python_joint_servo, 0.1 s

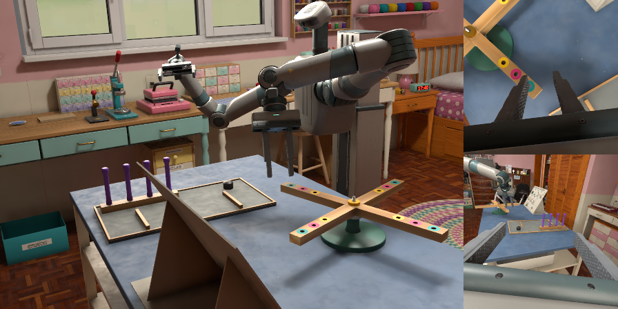R joints 52 29 -2 100 -71 85 -26, 617 -166 292, 13 99 -10, 99 -13 -5, 128. L joints -1 114 -4 113 81 -83 -75, 452 677 130, 9 49 -86, 98 -18 -1, 46. Torso joints 518. Base. Camera 827 1809 548, -20 -93 -29, -97 22 -4
right.servo_j([0.902, 0.502, -0.035, 1.746, -1.244, 1.479, -0.457])
right.gripper.move(0.128)
left.servo_j([-0.020, 1.990, -0.072, 1.973, 1.406, -1.448, -1.310])
left.gripper.move(0.046)
torso.move(0.518)
base.move(0.000, 0.000, 0.000)

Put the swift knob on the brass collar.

right.servo_j([0.902, 0.501, -0.034, 1.745, -1.243, 1.479, -0.458])
left.servo_j([-0.292, 2.055, 0.178, 1.893, 1.615, -1.422, -1.190])
